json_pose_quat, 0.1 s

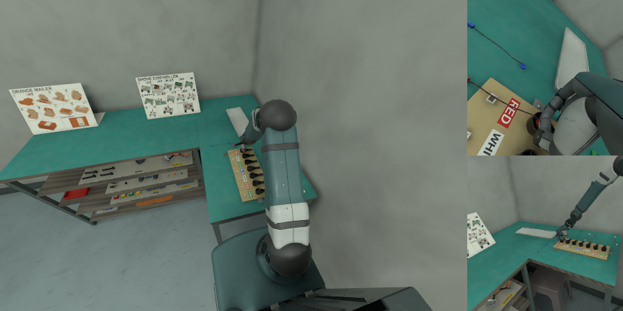R 655 -70 27, -2 1 -100, 99 -15 -2, 0, tips 17 41 104, 20 50 105, 7 45 63. Base. Head -14 49. Camera 9 153 747, 64 -16 -75, -25 -97 0
{"arm": {"position": [0.655, -0.070, 0.027], "rotation": [0.008, -0.757, -0.653, 0.004], "gripper": 0.000, "thumb": [0.017, 0.041, 0.104], "index": [0.020, 0.050, 0.105], "middle": [0.007, 0.045, 0.063]}, "base": [0.000, 0.000, 0.000], "head": [-0.251, 0.855]}

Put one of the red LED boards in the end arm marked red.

{"arm": {"position": [0.654, -0.071, 0.003], "rotation": [0.014, -0.756, -0.654, 0.013], "thumb": [0.022, 0.063, 0.089], "index": [0.025, 0.030, 0.091]}, "base": [0.000, 0.000, 0.001]}
